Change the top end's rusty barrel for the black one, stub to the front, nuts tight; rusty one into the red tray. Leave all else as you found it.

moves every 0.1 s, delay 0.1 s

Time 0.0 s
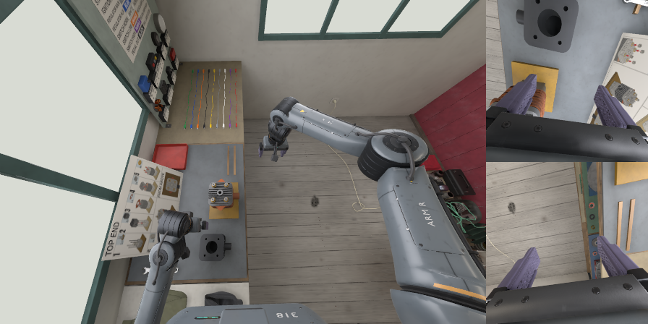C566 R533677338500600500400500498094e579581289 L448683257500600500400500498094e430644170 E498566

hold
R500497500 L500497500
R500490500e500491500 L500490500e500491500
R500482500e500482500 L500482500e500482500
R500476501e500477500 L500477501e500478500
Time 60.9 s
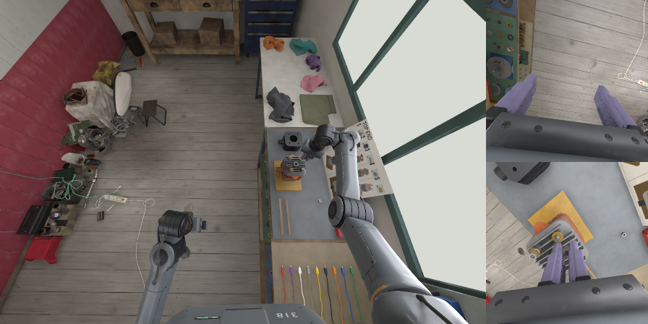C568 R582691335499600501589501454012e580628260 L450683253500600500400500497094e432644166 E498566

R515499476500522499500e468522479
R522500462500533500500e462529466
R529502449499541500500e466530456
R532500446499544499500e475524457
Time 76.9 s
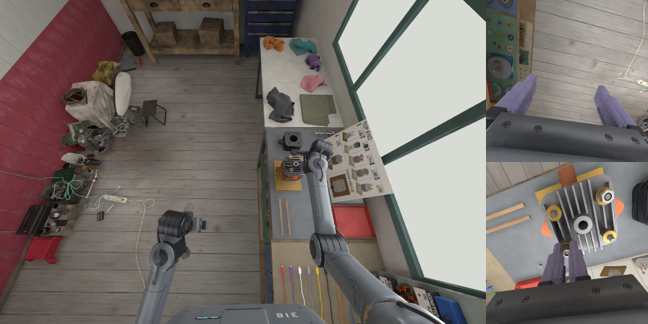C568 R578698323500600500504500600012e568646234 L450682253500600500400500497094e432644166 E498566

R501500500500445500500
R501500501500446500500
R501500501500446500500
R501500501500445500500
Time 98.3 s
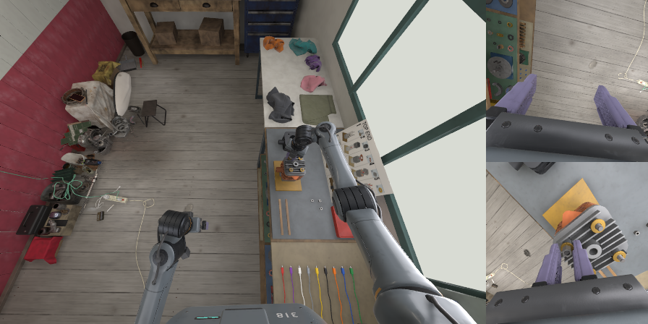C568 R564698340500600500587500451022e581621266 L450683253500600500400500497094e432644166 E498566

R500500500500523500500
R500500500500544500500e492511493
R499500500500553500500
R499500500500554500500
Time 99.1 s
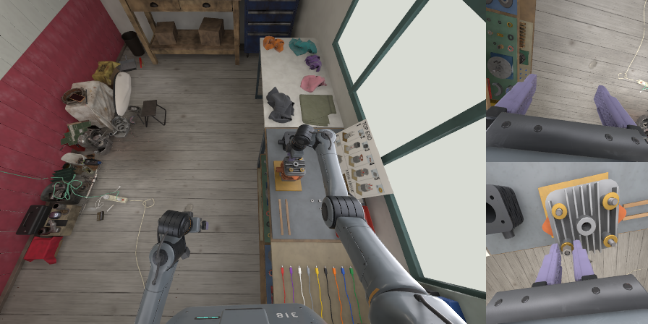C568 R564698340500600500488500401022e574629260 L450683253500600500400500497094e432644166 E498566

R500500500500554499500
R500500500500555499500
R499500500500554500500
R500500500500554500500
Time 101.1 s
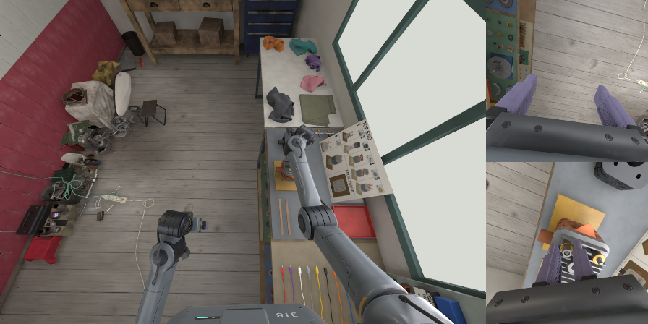C568 R564698340500600500591500542022e557634255 L450682253500600500400500497094e432644166 E498566

R500500500500554500500
R500500500500551500478e489487513
R500500500499534499500
R500500500499515499500
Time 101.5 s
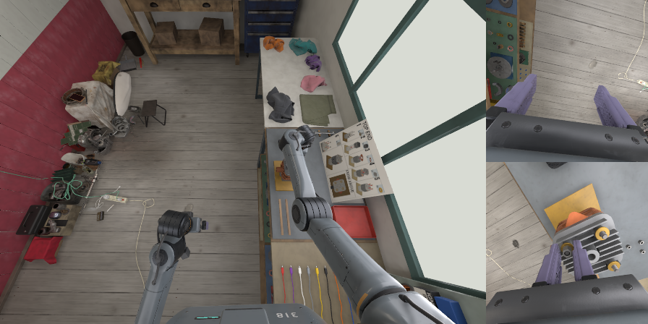C568 R564698340499600501593501463022e552628261 L450682253500600500400500497094e432644166 E498566

hold
R500499500500501500500
hold
hold
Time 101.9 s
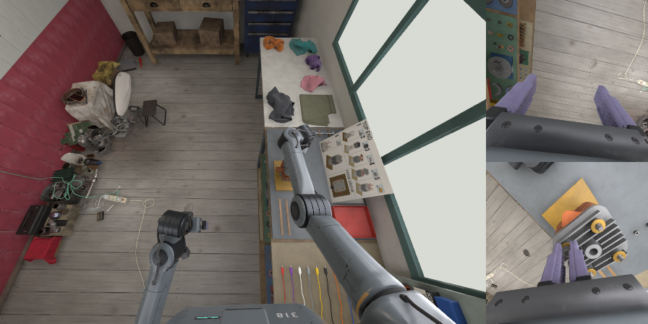C568 R564698340500600500587500450012e551627262 L450682253500600500400500497094e432644166 E498566

hold
hold
R500499501500477500500
R500499501500453500500e512513487
R500499501500445500500
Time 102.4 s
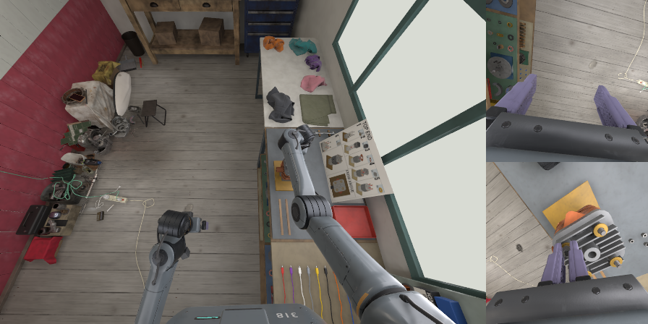C568 R564698340500600500596500472012e551628261 L450682253500600500400500497094e432644166 E498566

R500499500500445500500
R500499500500445500500
R500499501500445500500
R500499501500445500500
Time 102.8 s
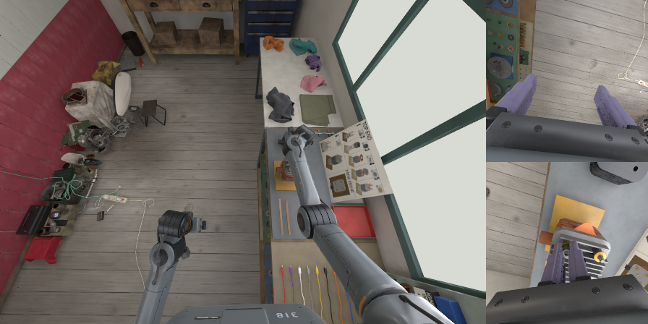C568 R564698340500600500585500553012e557634255 L450683253500600500400500497094e432644166 E498566

R500499500500445500500
R500499500500446500500
R500499500500446500500
R500499500500446500500
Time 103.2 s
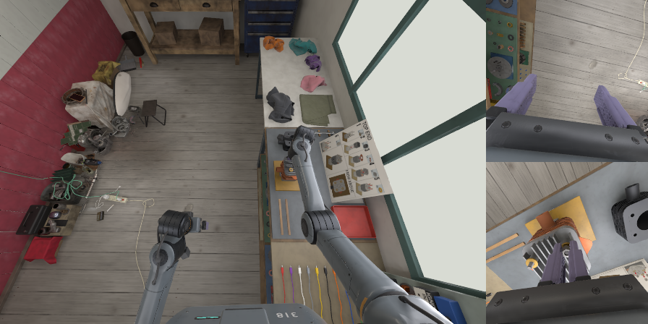C568 R564698340500600500517500598012e560637251 L450683253500600500400500497094e432644166 E498566

R500499500500446500500
R499499500500445500500
R500499500500445500500
R500499500500446500500
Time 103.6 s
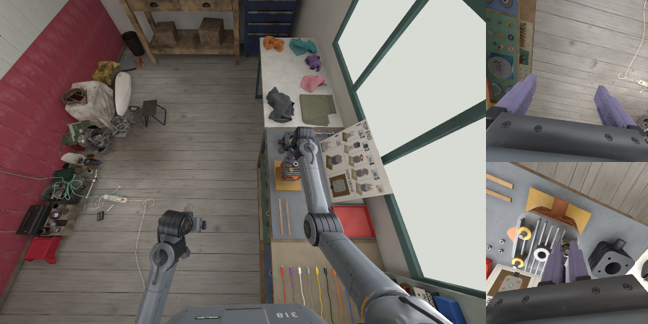C568 R564698340500600500438500579012e563638249 L450683253500600500400500497094e432644166 E498566

R500499500500446500500
R500499500499446500500
R500499500499445500500
R500499500500445500500e509494509
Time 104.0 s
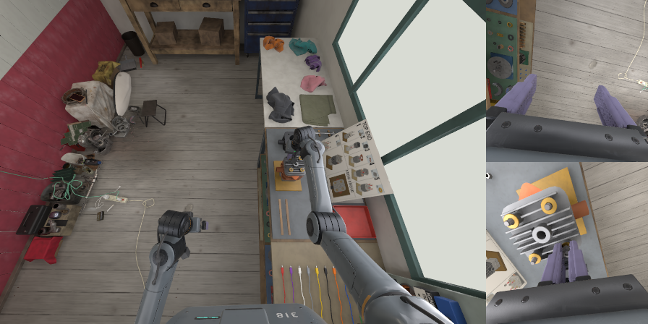C568 R564698340500600500400500508012e565637250 L450683253500600500400500497094e432644166 E498566

R500499500500446500500
R500499500500446500500
R500499500500446500500
R500499500500446499500
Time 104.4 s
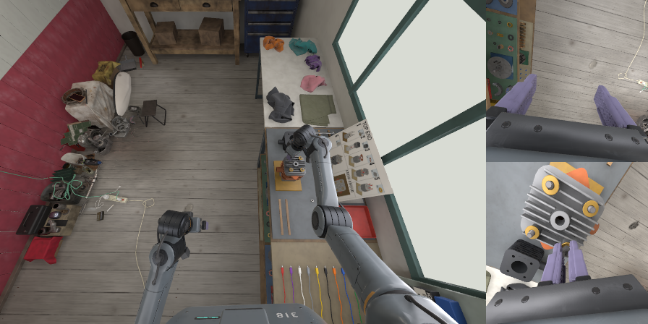C568 R564698340500600500428500431012e569634254 L450682253500600500400500497094e432644166 E498566

R500499500500445499500
R500499500500445500500
R500499500500446500500
R500499500500446500500
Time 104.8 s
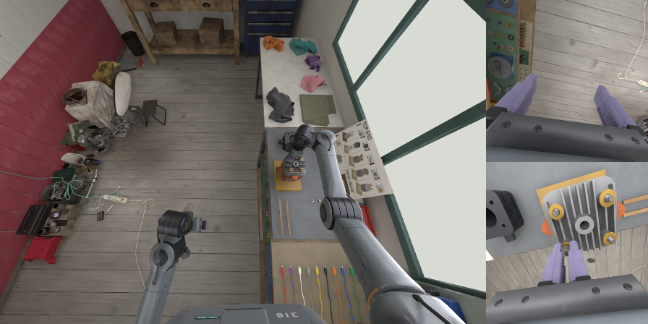C568 R564698340500600500503500400012e574629260 L450682253500600500400500497094e432644166 E498566

R500499500500446500500
R500499500500446500500
R500500500500449500510
R500500500500466500500
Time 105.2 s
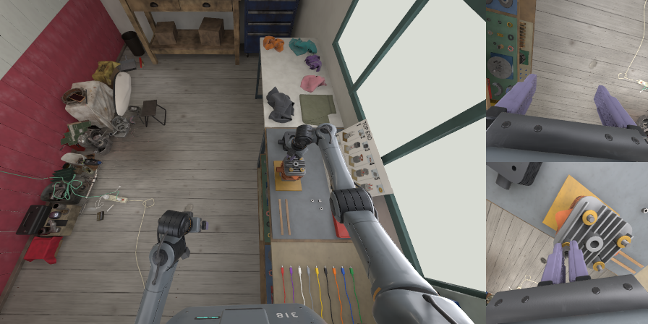C568 R564698340500600500575500434012e579622265 L450682253500600500400500497094e432644166 E498566

R500500500500484500500
hold
R501499501500499500500
hold
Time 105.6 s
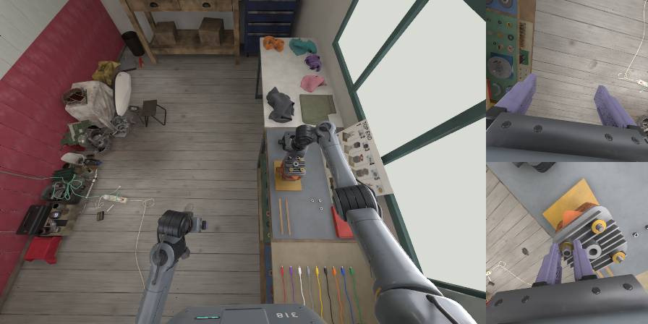C568 R564698340500600500589500454022e581620267 L450682253500600500400500497094e432644166 E498566

hold
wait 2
R499500500500523500500
R499500500500546500500e491512492
R500501500500554500500
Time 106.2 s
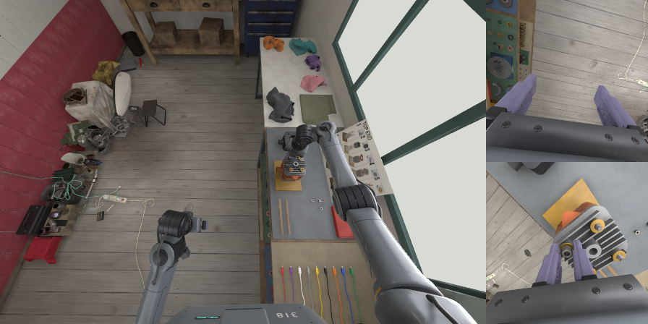C568 R564697340500600500581500442022e581621266 L450682253500600500400500497094e432644166 E498566

R500501499500555499500
R500500500500555499500
R500500500500554500500
R500500500500554500500
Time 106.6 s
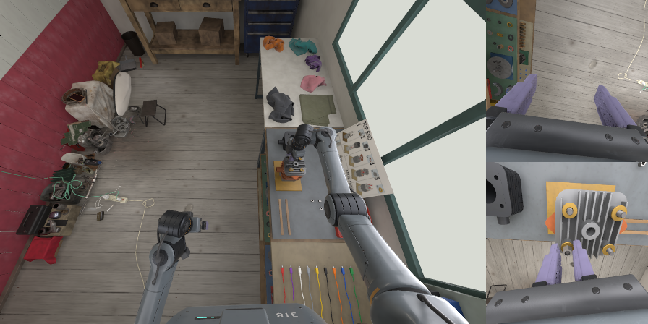C568 R564698340500600500512500401022e576627262 L450682253500600500400500497094e432644166 E498566

R500500500500554500500
R499500500500554500500
R500501499500554499500
R500500500500554499500
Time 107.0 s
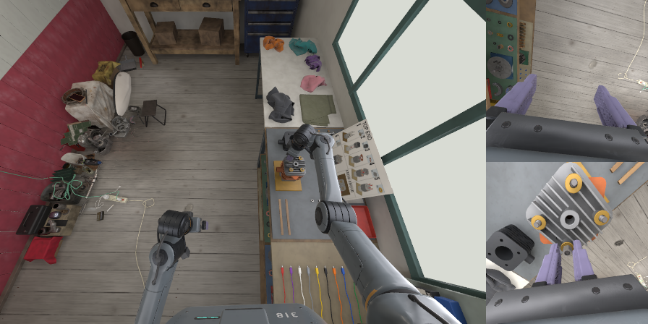C568 R564698340499600500435499424022e570632257 L450682253500600500400500497094e432644166 E498566

R500500500500554500500
R500500500501554500500
R500500500500554499500
R500500500500554499500
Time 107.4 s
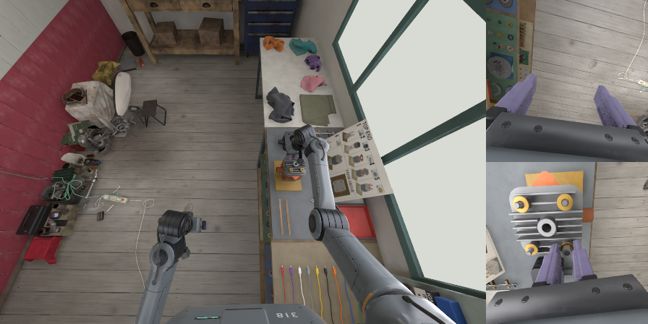C568 R564698340500600500400500497022e566636252 L450682253500600500400500497094e432644166 E498566

R500500501501554500500
R500501500500554500500
R500500500500554500500
R500499500500554499500
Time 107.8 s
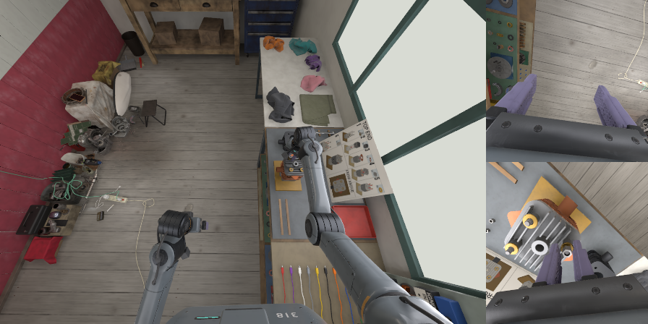C568 R564698340499600500431500572022e564638250 L450682253500600500400500497094e432644166 E498566

R500500500500554499500
R500500501500554499500
R500500500500554500500
R500500500500554500500
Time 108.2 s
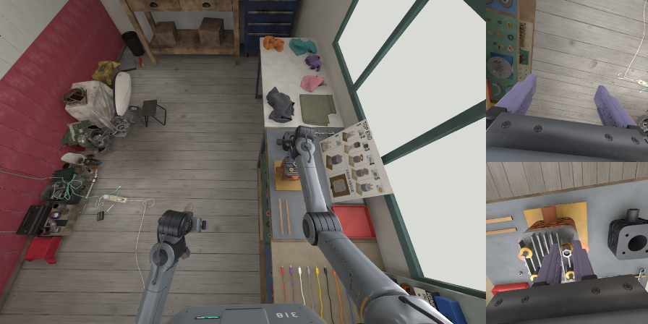C568 R564698340500600500506500600022e562637250 L450682253500600500400500497094e432644166 E498566

R500500500500554499500
R500500500500554499500
R500500500500554500500
R500500500500554500500
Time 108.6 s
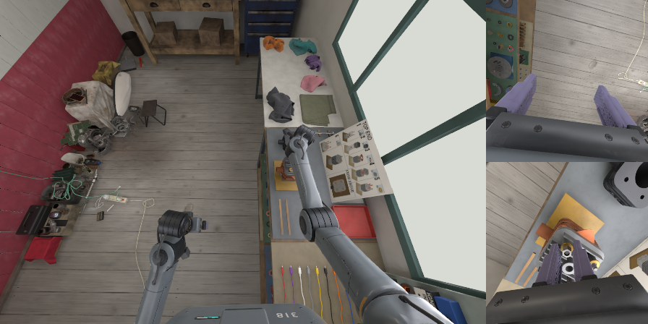C568 R564698340500600500578500563022e558635254 L450682253500600500400500497094e432644166 E498566

R500499501500554499500e490489512
R500500500500554499500
R500500500500551500478
R499500500500534500500
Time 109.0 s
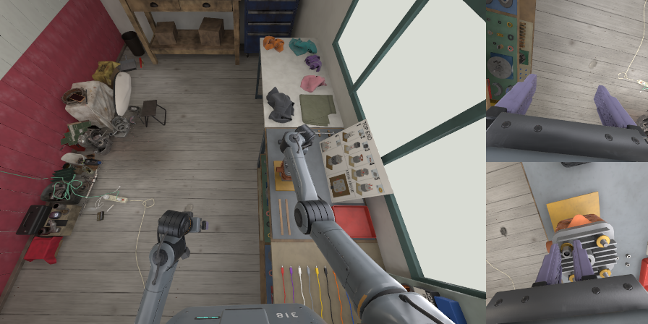C568 R564698340500600500599500485022e554630259 L450683253500600500400500497094e432644166 E498566

R500500500499515500500
R500500499499504500500
hold
hold
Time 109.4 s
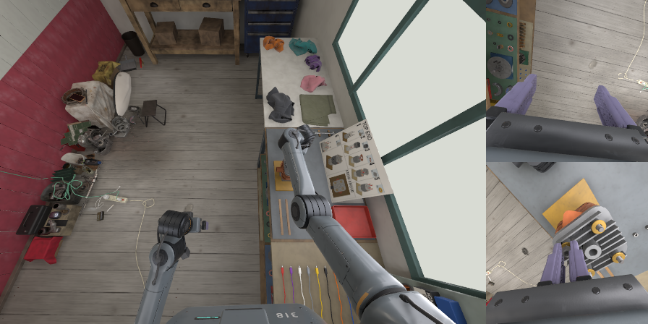C568 R564698340500600500589500454013e551627262 L450683253500600500400500497094e432644166 E498566

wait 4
R500498501
hold
hold
R500498501500478500500e507508493
R500498501500455500500
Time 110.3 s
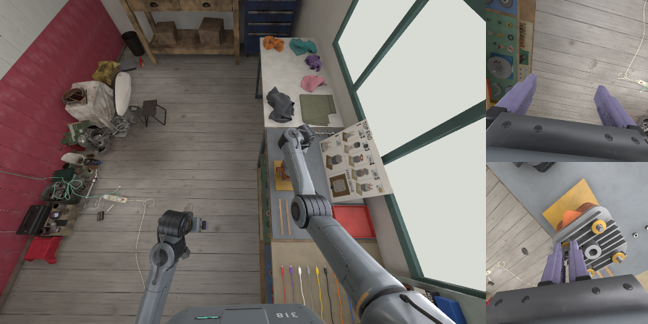C568 R564698340500600500589500454012e551627262 L450682253500600500400500497094e432644166 E498566

R500498501500446500500
R500498501501446500500
R500498501501446500500
R499498501500446500500
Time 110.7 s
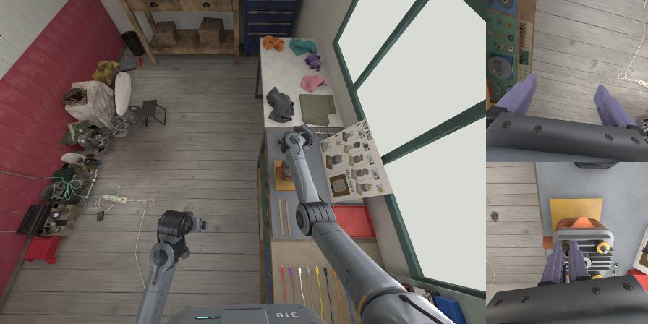C568 R564698340500600500597500526012e556633256 L450682253500600500400500497094e432644166 E498566

R499497501500447500500
R499497501500447500500
R499497501500446500500
R499497501500446500500
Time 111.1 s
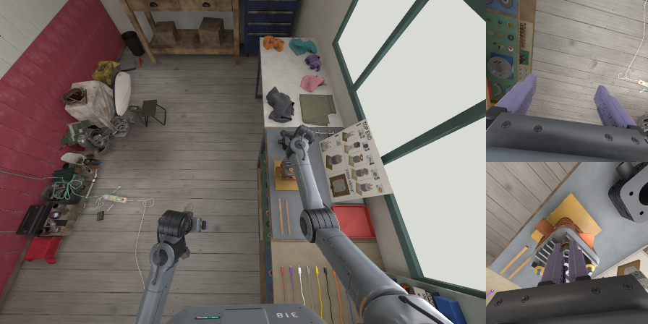C568 R564698340500600500547500588012e560636252 L450682253500600500400500497094e432644166 E498566

R499497501500446500500
R499497500500447500500
R499497500500447500500
R499497500499447500500
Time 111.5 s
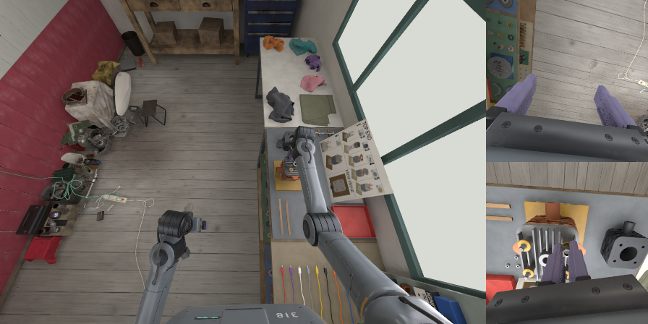C568 R564698340500600501467500594012e562638250 L450682253500600500400500497094e432644166 E498566

R499497500499447500500
R499497500500446500500
R499497500500446500500
R499497500499447500500
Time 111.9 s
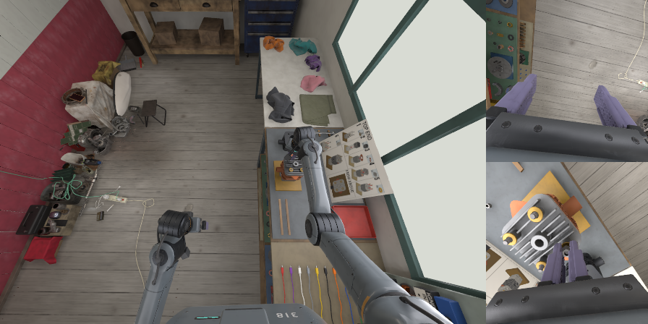C568 R564698340500600500408500540012e564638250 L450682253500600500400500497094e432644166 E498566

R499496500499447500500e507493510
R499496500500446500500
R500496500500446500500
R500496500499447500500
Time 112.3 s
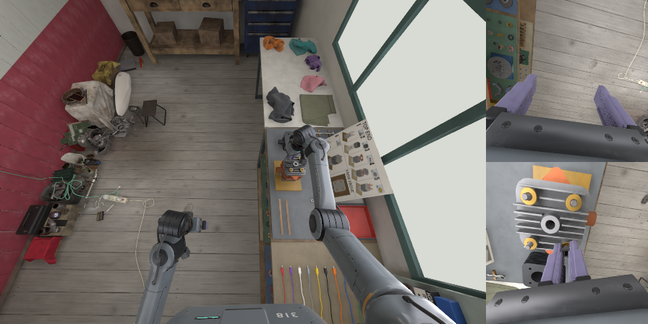C568 R564698340500600501408500460012e567636253 L450682253500600500400500497094e432644166 E498566

R500496500499447500500
R500496500500446500500
R500496500500447500500
R500496501500447500500
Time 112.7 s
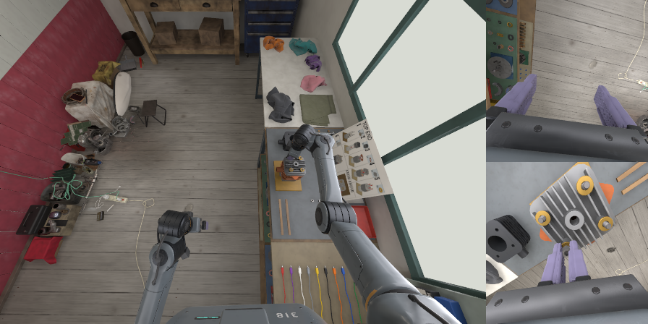C568 R564697340500600500467500406012e572631258 L450682253500600500400500497094e432644166 E498566

R500496501500447500500
R500496501500447499500
R500496501500447499500
R500495501500446500500
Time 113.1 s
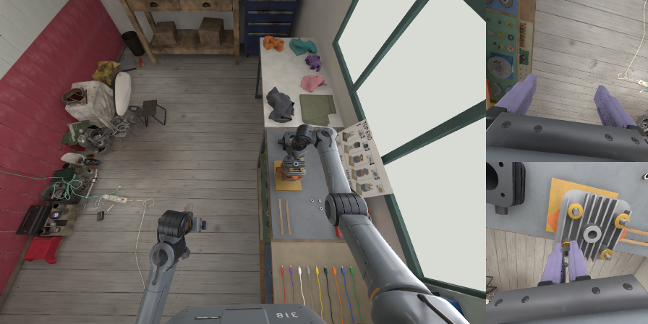C568 R564697340500600500546500411012e577625263 L450682253500600500400500497094e432644166 E498566

R500495501500446500500
R500495501500450500500
R500495501500470500500
R500497500500490500500
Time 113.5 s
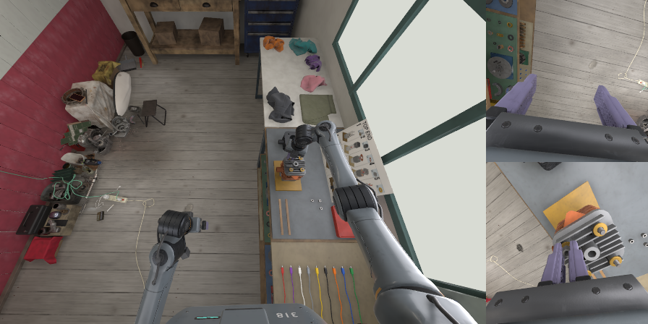C568 R564697340500600500596500471012e582619267 L450682253500600500400500497094e432644166 E498566

R500501500
hold
R500499500500502500500
R501492498500508500500
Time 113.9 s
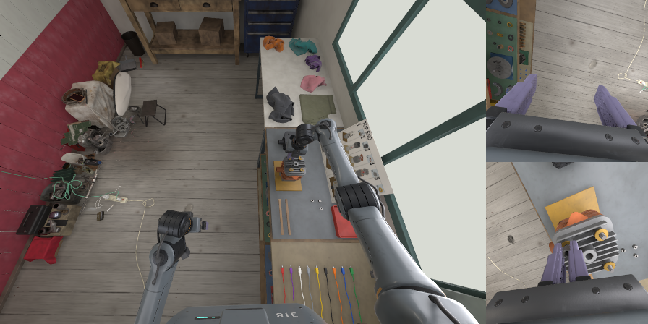C568 R564696340500600500598500480012e582619268 L450682253500600500400500497094e432644166 E498566

R501485497500514500500e496505497
R499486499501513500500e484516490
R503495494500510500500e474526482
R509501487498509500500e477524482
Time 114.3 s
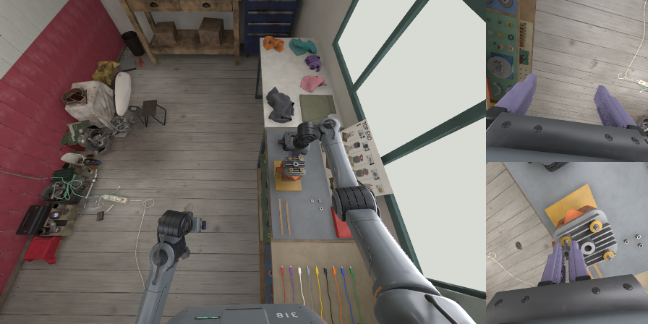C568 R564691340500600502594501466012e579622265 L450683253500600500400500497094e432644166 E498566

R511502486499509499500e485516486
R507499491500508499500e488511490
R505499492500508500500e486510491
R505499491499508500500e485510491
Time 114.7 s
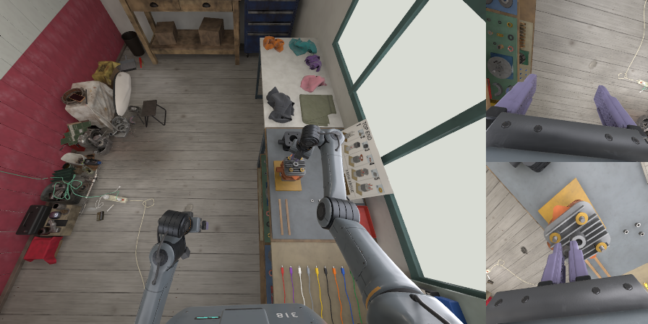C568 R568691335500600501588500453012e571630259 L450683253500600500400500497094e432644166 E498566

R506499491499508499500e487508491
R511499484500515499500e481514482
R523499467500530500500e470526464
R531501451500541500500e470530450
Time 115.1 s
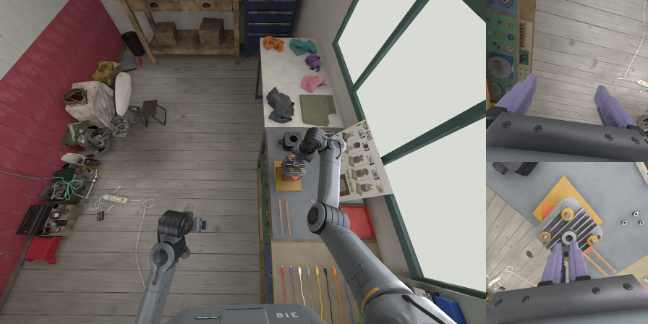C568 R571690330500600500579500439012e564635254 L450683253500600500400500497094e432644166 E498566

R535500446500545499500e479526447
R535502449500546499500e489520453
R533510452499548500500
R530521456499550500500
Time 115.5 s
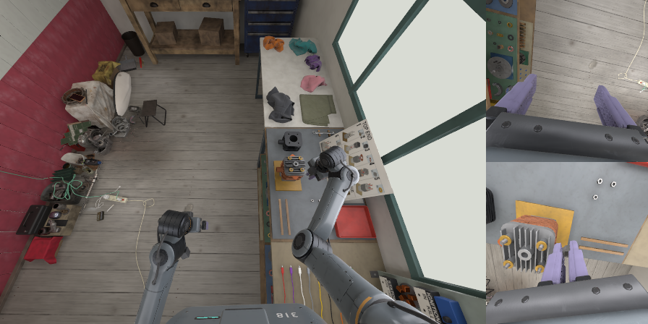C568 R585691308500600500526500403012e554646233 L450683253500600500400500497094e432644166 E498566

R525533463500550500500
R520544470500549499500
R516553477500547499500
R513557482501546500500
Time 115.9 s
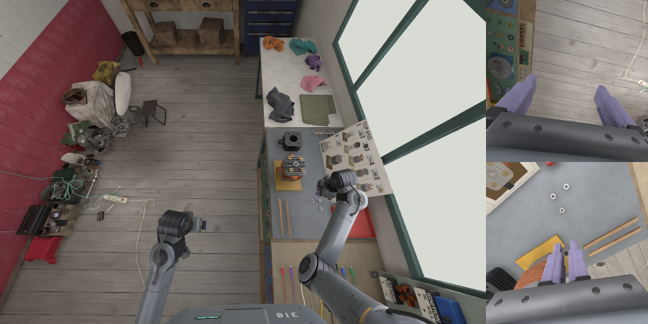C568 R596705292500600499452499412012e560651214 L450682253500600500400500497094e432644166 E498566

R511558484501545500500
R509556485501543500500
R509553486501541499500
R508546488501534499500
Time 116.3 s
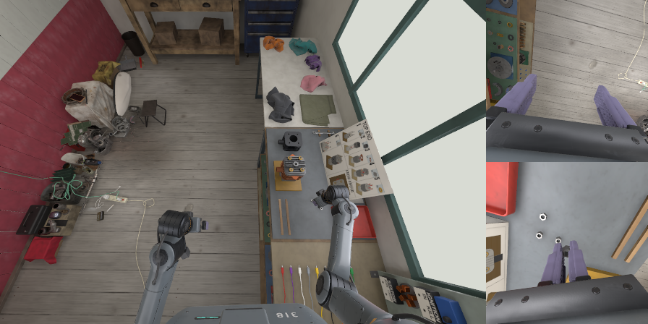C568 R602730284500600499407499462012e571651204 L450682253500600500400500497094e432644166 E498566

R505534492501523500500
R502522497500513500500
R500515499500506500500
R500510500
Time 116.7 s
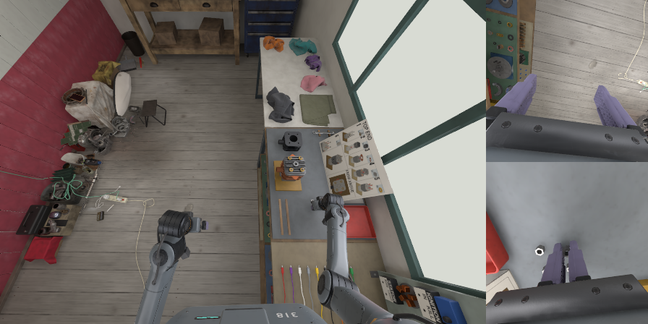C568 R604746280500600500400500500012e572651206 L450683253500600500400500497094e432644166 E498566

hold
R500501501
hold
R500500500
